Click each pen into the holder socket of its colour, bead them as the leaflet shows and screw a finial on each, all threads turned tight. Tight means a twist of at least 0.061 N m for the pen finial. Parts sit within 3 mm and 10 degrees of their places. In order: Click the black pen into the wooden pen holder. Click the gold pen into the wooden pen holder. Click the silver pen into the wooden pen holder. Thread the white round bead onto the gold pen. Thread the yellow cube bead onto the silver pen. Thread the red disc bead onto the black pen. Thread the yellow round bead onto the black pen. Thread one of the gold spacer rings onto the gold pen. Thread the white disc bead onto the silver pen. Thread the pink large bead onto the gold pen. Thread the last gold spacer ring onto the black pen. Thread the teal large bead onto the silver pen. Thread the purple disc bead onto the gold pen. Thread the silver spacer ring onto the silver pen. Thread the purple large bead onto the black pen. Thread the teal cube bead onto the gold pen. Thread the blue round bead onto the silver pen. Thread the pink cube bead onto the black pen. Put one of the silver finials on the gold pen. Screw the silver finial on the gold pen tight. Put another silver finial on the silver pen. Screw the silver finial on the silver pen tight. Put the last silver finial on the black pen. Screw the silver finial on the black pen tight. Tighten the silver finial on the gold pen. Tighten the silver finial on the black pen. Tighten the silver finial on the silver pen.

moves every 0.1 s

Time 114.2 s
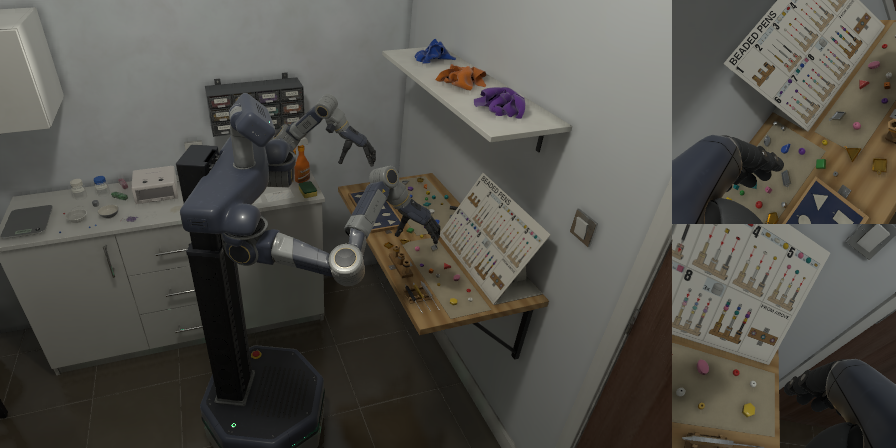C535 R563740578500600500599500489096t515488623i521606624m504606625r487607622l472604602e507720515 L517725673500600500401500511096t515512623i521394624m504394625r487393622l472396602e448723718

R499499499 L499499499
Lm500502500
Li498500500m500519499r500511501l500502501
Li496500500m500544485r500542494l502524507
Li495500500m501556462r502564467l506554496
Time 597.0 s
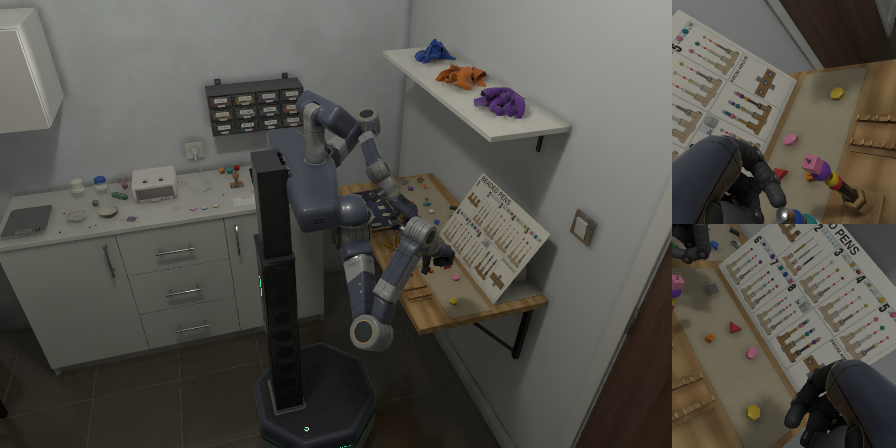C535 R573752549500600500569500573013t517527606i518566608m506543574r490540566l479539559e524756487 L559765616500600500410500543006t519467605i519437607m506456567r490459560l479459554e528700705

Lt502499500i499501500
Lt501497499i500504499m500500502l501501501
Lt500494498i501508498r500501501
Lt500492498i502510498
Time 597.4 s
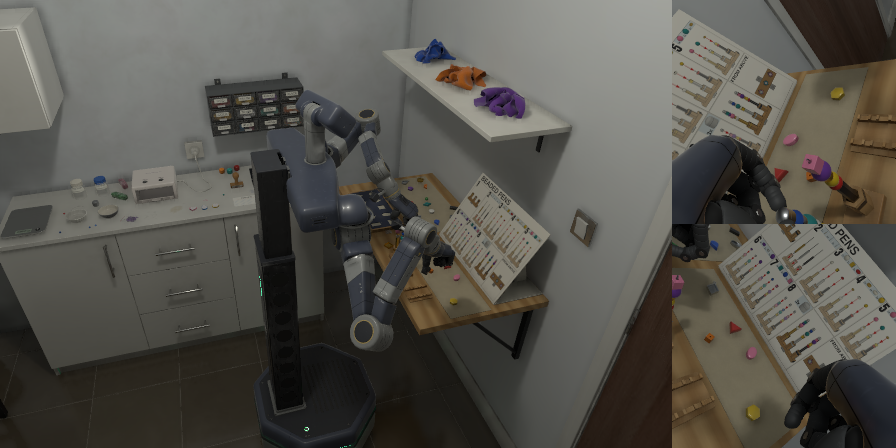C535 R573752549500600500569500573013t517527606i518566608m506543574r490540566l479539559e524756487 L559765616500600500410500543001t520465604i518441607m506456569r491460561l479460555e528700705

Lt498493498i501508498r500500501l500500501
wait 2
Lt498494497i502507496m500500501
hold
Lt497493497i502508496r500500501
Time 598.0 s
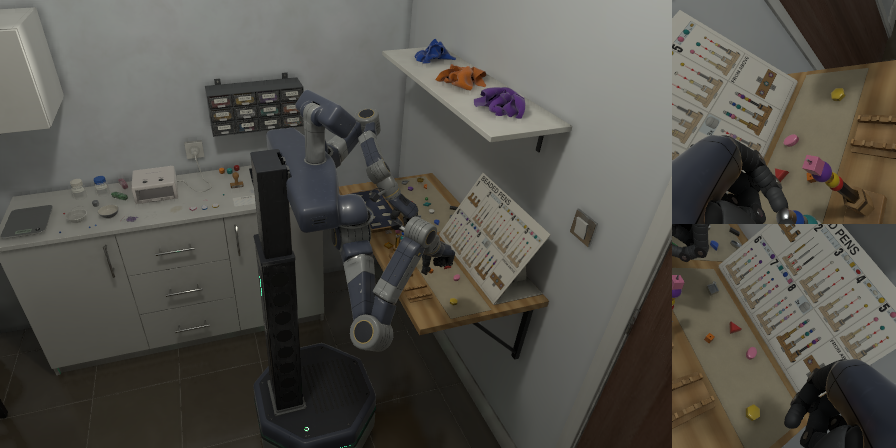C535 R573752549500600500569500573013t517527606i518566608m506543574r490540566l479539559e524756487 L559764616500600500410500543001t519464605i519442608m506456570r491459562l479460556e528700705

Li502508496
Lt497493497
hold
Lt498501500i501500500
Lt498502499i502497499
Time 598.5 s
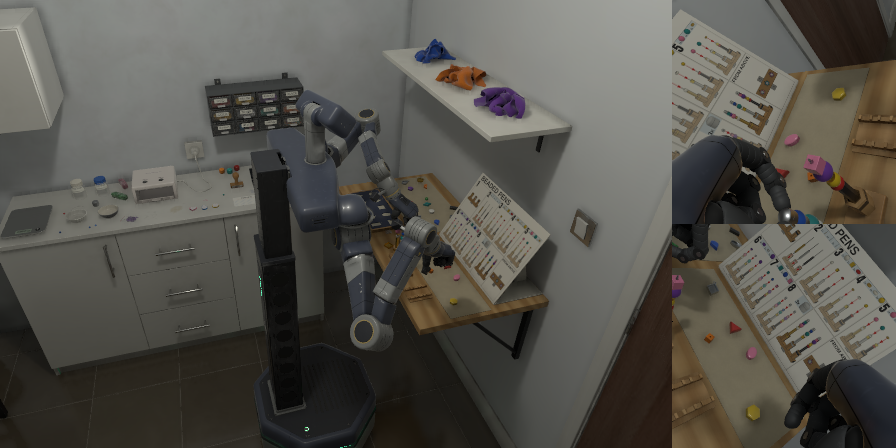C535 R573752549500600500569500573013t517527606i518566608m506543574r490540566l479539559e524756487 L560764616501600500410500543000t516464606i521442608m506456570r491459563l479460556e528700706

Lt498503499i502496499
Lt500502500i500497500
Lt503502500i497498500
Lt505501500i495499500
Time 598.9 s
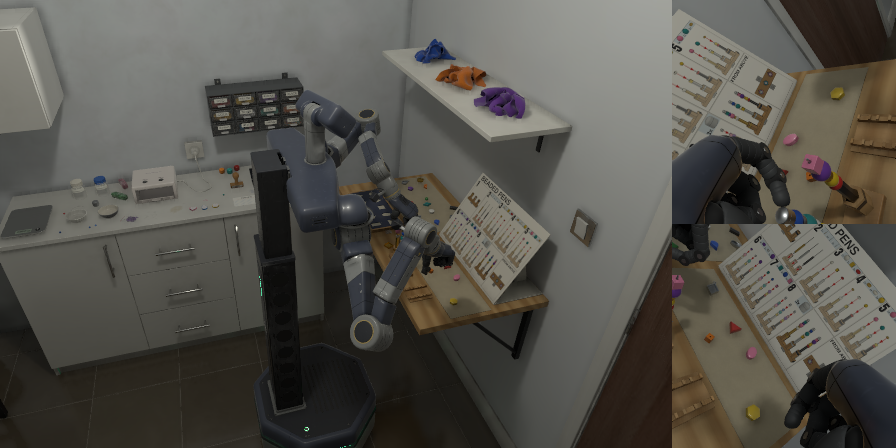C535 R573752549500600500569500573013t517527606i518566608m506543574r490540566l479539559e524756487 L559765616500600500410500543005t515467605i522438607m506456570r491459563l479460556e528700705

Lt505501500i496499500
Lt503499500i498502500
Lt501495499i501506499
Lt500492498i502510498
